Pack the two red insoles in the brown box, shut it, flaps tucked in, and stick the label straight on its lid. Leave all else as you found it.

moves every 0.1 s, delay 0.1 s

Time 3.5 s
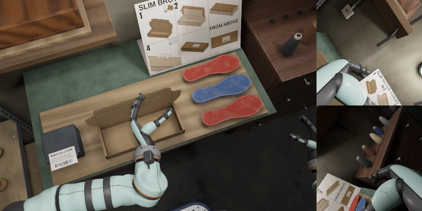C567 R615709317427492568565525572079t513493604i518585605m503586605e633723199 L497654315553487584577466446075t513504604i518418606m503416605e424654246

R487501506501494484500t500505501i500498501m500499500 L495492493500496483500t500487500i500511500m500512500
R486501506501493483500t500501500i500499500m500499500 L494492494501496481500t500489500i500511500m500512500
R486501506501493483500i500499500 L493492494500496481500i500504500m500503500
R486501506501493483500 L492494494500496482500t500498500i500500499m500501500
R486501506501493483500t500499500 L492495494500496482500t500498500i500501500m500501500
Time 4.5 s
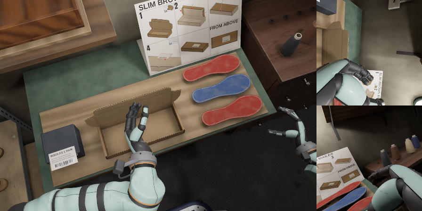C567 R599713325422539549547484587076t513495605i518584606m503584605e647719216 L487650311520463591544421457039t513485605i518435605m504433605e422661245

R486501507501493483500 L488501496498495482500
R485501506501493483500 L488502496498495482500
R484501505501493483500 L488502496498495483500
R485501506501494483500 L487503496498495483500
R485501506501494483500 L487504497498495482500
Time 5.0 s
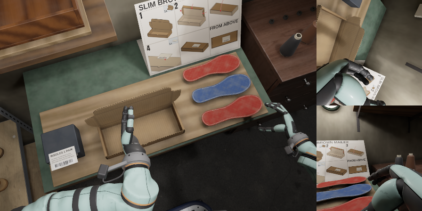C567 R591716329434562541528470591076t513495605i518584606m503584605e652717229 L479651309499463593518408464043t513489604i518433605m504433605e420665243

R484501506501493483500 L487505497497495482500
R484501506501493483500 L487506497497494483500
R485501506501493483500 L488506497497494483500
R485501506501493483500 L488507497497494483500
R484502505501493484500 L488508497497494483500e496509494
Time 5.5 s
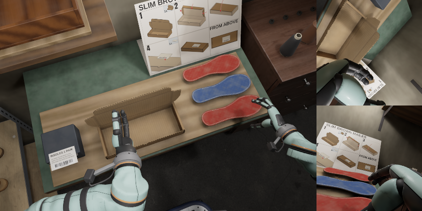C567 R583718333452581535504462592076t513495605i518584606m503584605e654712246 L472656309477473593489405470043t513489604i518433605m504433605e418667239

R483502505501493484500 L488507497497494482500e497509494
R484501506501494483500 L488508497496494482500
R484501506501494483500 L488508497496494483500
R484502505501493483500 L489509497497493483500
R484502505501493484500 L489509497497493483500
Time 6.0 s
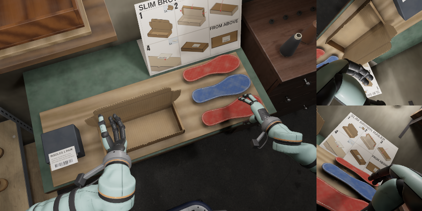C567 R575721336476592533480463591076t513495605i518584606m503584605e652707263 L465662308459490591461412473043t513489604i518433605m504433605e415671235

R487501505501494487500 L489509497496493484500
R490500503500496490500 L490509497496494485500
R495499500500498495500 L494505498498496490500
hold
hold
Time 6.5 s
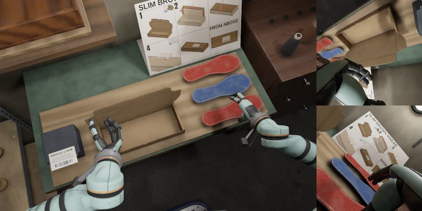C567 R571722338489594532469466589076t513495605i518584606m503584605e648706271 L460667307451504587445421473043t513489604i518433605m504433605e414672231

hold
hold
L500499499
hold
R500497499 L500498498
hold
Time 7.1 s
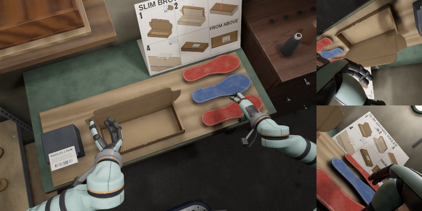C567 R571722338488594532469466589076t513495605i518584606m503584605e648706271 L461666307451504587446421473043t513489604i518433605m504433605e414672232

L500498498
hold
hold
R498505502493500497500 L496504498498498493500
R497511505486500495500 L491509498496495485500
R497513506484500494500 L489510498496493483500
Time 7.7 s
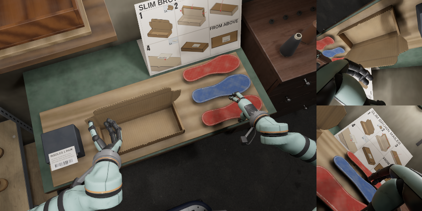C567 R570724339492597522468477592076t513495605i518584606m503584605e646704276 L459669306449512585438426473043t513489604i518433605m504433605e413673229

R497514506484500494500 L489510498496493483500e498509492
R498517505486500495500 L490511497496493483500e498510491
R499520503490500497500 L491511497496493483500e498509491
R500521500495500498500 L491510497496493484500
R500519499 L492509497496493485500
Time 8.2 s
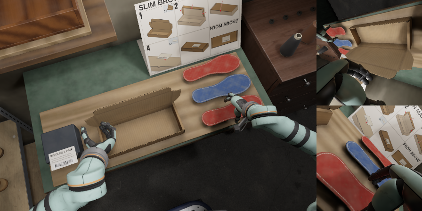C567 R570736341500600500467500594076t513495605i518584606m503584605e641704282 L453676306445536576421447468043t513489604i518433605m504433605e411678224

R500511499500500500500 L495505498497496491500
L498501499499499497500
hold
Rt500503500i500498500m500497500
Rt500508500i500492500m500492500
Rt500511500i500489500m500488500
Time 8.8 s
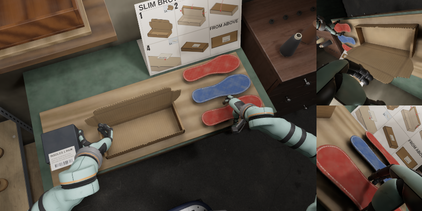C567 R569739341500600500467500594073t513497605i518582606m503582605e641706281 L452678305446542573418453467043t513489604i518433605m504433605e411679222

Rt500511500i500490500m500488500
Rt500506500i500496500m500497500
Rm500499500
Rt500503500
Rt500505500i500497500m500498500
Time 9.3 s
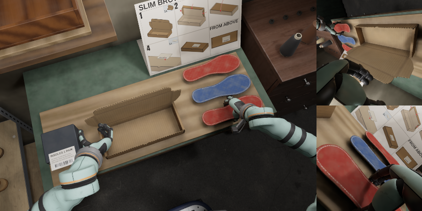C567 R570739341500600500467500594053t513507605i518573606m504572605e641706281 L452678305446542573418453467043t513489604i518433605m504433605e411679222

hold
Rm500497500
Ri500497500
R500497499t500505500i500496500 L500499498500499499500
R500488499 L496503497499496493500
R498479500 L492507497497494486500
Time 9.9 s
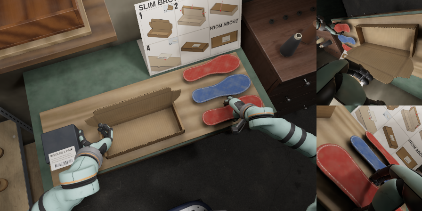C567 R570738341500600500467500594050t513508605i518571606m504571605e641705282 L452679305446544572418455466043t513489604i518433605m504433605e410679221

R491474502 L490508496496493484500
R482473503 L490508496496492484500
R470473504 L490508496496492484500
R460476502 L490508496496492483500e499510490
R454484496 L490508496497492483500
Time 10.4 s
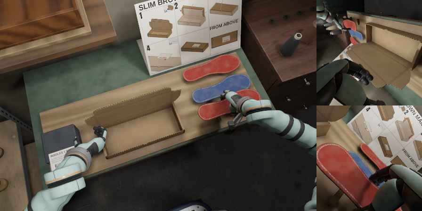C567 R559725343500600500467500595050t513508605i518571606m504571605e631701293 L446684303453565560413478456043t513489604i518433605m504433605e409683215

R452492490 L491507495497491484500
R452497485 L491505494497491484500
R452499483 L490505494497492484500
R452500483 L490505495497492484500
R452500484 L490505495497491485500
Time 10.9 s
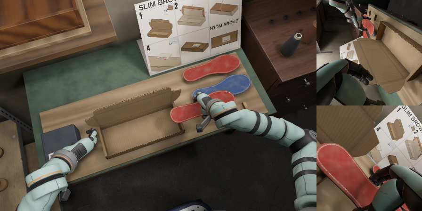C567 R532722337501600500467500595050t513508605i518571606m504571605e607703303 L441689301468581549418502443043t513489604i518433605m504433605e408686208

R453500485 L490504495497491484500
R453500484 L490503494497491485500
R453500483 L492502495497492488500
R453499484 L494502496498495491500e502507495
R454500484 L497500497499497495500
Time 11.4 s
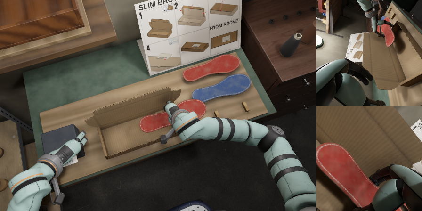C567 R505724328501600500467500595050t513508605i518571606m504571605e581703304 L436692298484590540431519430043t513489604i518433605m504433605e408688202

R454500484
R457500486
R463499488
R480499492
R495498497
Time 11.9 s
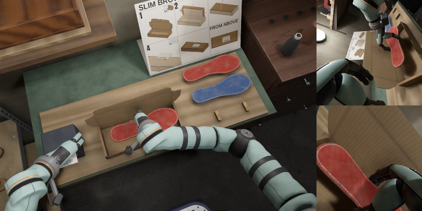C567 R482724321501600500467500595050t513508605i518571606m504571605e562699299 L435693298486591539433521428043t513489604i518433605m504433605e408689202

hold
hold
hold
R501499499
R502499499
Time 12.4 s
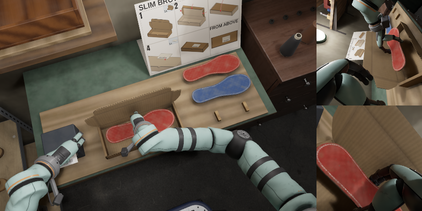C567 R481724321500600500467500594050t513508605i518571606m504571605e562699299 L436693298486591539433521428043t513489604i518433605m504433605e408689202

L502498499
Rt501505500
hold
hold
R502507500
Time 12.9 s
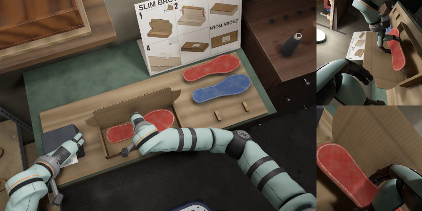C567 R481724321500600500467500594050t513508605i518571606m504570605e562699299 L436693298486591540433521428043t513489604i518433605m504433605e408689202

R502515500
R502519500
R502520499 L502498500
R501517499
R501513499
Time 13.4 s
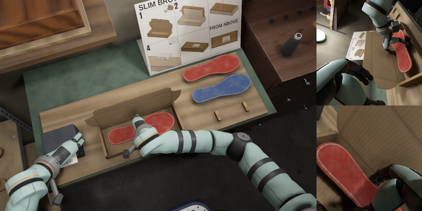C567 R482734321500600500467500595050t513508605i518571606m504570605e563703298 L436693298486591539433521428043t513489604i518433605m504433605e408689202

R502510499
R502508499t500504500i500498500
R501504500t500501500i500499500m500499500
Rt500499500i500501500m500501500
Rt500499500i500501500m500502500
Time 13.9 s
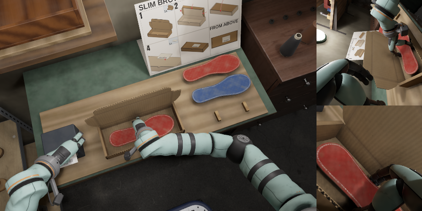C567 R482739321500600500467500594051t513507605i518572606m504570605e564705297 L436693298486591539433521428043t513489604i518433605m504433605e408689202

Rt500498500i500502500m500503500
Rt500497500i500503500m500503500
Rt500494500i500506500m500507500
hold
Rm500504500
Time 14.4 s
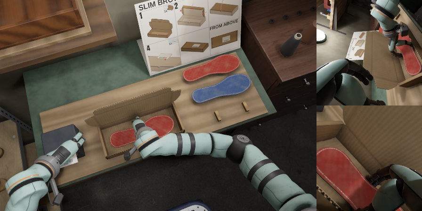C567 R482739321500600500467500594061t513503605i518577606m503577606e564705297 L436693298486591539433521428043t513489604i518433605m504433605e408689202

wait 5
R502498499
hold
hold
R501485500
R502471500t500496500i500504500m500503500
R506466500t500495500i500505500m500505500
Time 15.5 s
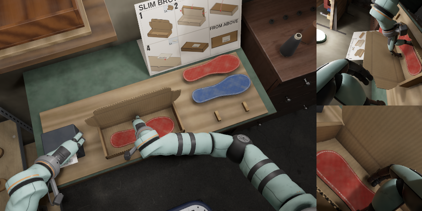C567 R482735321500600500467500595066t513500605i518579606m503579606e564703298 L436693298486591539433521428043t513489604i518433605m504433605e408689202

R512468502501500500500e505491509
R527476506503500501500e521497511
R541485510504500502500e536505510
R548491512505500502500e544507508
R550494512505500501500e546506506
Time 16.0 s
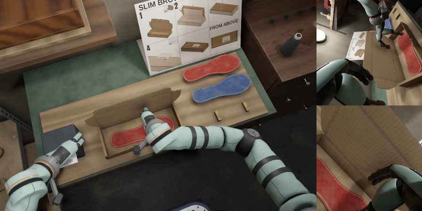C567 R495722325497600505467494594075t513495605i518584606m503584606e578704303 L436693298486591540433521429043t513489604i518433605m504433605e408689202

R550495512505500501500e548503503
R550496512505500501500
R550496514505501501500
R549497515504501501500
R549498516504500501500
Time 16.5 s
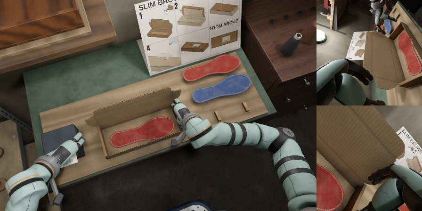C567 R522720333494599515468484593075t513495605i518584606m503584606e606704302 L436693298486591540433521429043t513489604i518433605m504433605e408689202

R548499518505500501500
R543499525505500501500
R537499531504500501500
R529500538504500501500e523487495
R521500544504500502500e512489499
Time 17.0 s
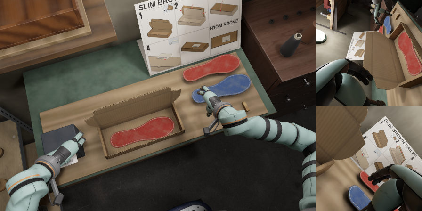C567 R545720347492597523468476591075t513495605i518584606m503584606e627698296 L436692298486591540433521429043t513489604i518433605m504433605e408689202

R514500547504501502500e501493503
R510500547504501501500
R509500547504500501500
R509500547504500501500
R508500542504500501500
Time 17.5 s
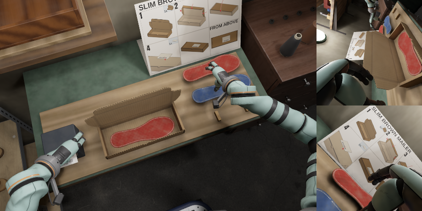C567 R552721374490595529469469590075t513495605i518584606m503584606e625695300 L436693298486591539433521428043t513489604i518433605m504433605e408689202

R506500535503500501500
R503499520
hold
hold
hold
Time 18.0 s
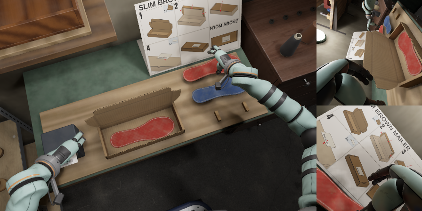C567 R554721387489594532469466589075t513495605i518584606m503584606e621694302 L436693298486591539433521428043t513489604i518433605m504433605e408689202

hold
hold
hold
R499499499
hold
hold
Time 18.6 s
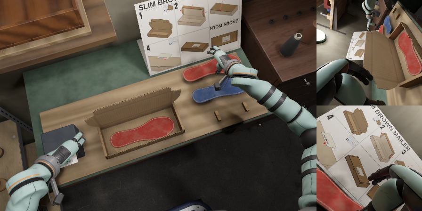C567 R553722387489594532469466589075t513495605i518584606m503584606e621694302 L436692298486591539433521428043t513489604i518433605m504433605e408689202

hold
R500505503494500498500
R499511506487500496500
R498513507483500494500
R498514506483500494500
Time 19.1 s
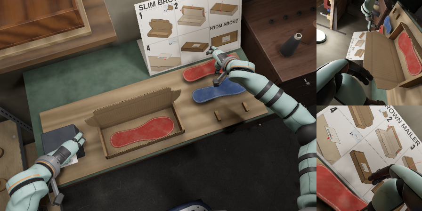C567 R553726389494599516468483593075t513495605i518584606m503584606e614691306 L436692298486591539433521428043t513489604i518433605m504433605e408689202

R499517505486500495500
R499520503490500496500
R500520501
R501519499
R501511498
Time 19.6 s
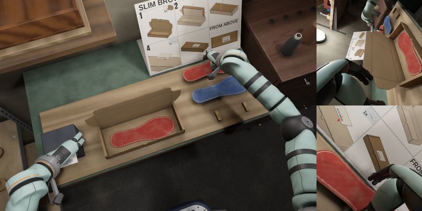C567 R553738390500600500467500594075t513495605i518584606m503584606e604692308 L436693298486591539433521428043t513489604i518433605m504433605e408689202

hold
hold
Rt500502500i500498500m500498500
Rt500508500i500492500m500492500
Rt500511500i500489500m500489500
Rt500510500i500490500m500488500
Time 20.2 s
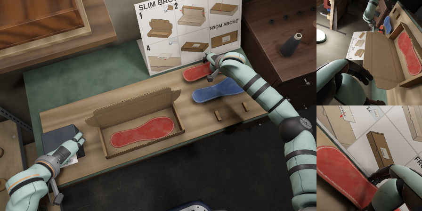C567 R553739390500600500467500594061t513502605i518576606m503577606e604692308 L436692298486591539433521428043t513489604i518433605m504433605e408689202

Rt500509500i500491500m500494500
R501499499t500502500i500499500m500499500
Rt500503500
Rt500505500i500498500m500498500
Rt500504500
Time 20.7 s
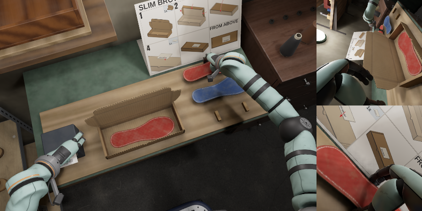C567 R553739390500600500467500594052t513507605i518572606m503572606e604692308 L436692298486591539433521428043t513489604i518433605m504433605e408689202

hold
Rt500504500i500497500
hold
Ri500497500
R501497499
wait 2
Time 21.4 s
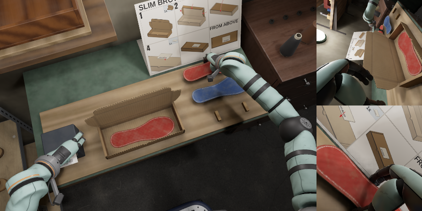C567 R553739390500600500467500594051t513507605i518571606m503571606e604692308 L436692298486591539433521428043t513489604i518433605m504433605e408689202

hold
R501487498
R502476495
R505474485
R509477473
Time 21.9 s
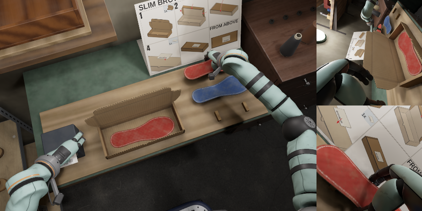C567 R554731387500600501467499594051t513507605i518571606m503571606e609690308 L436693298486591539433521428043t513489604i518433605m504433605e408689202

R513478462499500500500e536493490
R514480454e539491487
R510485449e536492486
R505489447
R498493447
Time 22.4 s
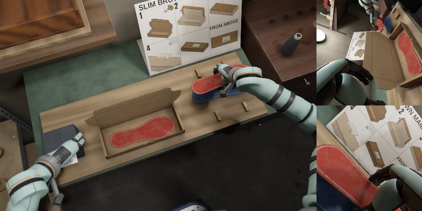C567 R559722362500600501467499594051t513507605i518571606m503571606e630686300 L436692298486591539433521428043t513489604i518433605m504433605e408689202

R491496448
R478498455
R464499464
R454500474
R450501481
